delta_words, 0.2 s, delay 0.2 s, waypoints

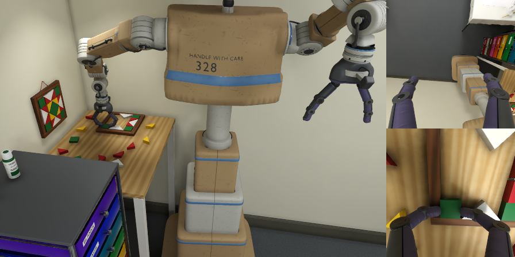R -427 822 1323, 0 100 0, 99 0 -15, 33, tips 0 -25 130, 0 24 131. L 369 360 650, 0 100 0, -100 0 2, 126, tips 0 75 146, 0 -74 147. Base. Camera 840, 1 53 85, 100 -3 0

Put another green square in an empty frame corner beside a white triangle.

R up 1 ccw 1 open 5t500497500i500503500 L right 0 tipaway 0 B500500501
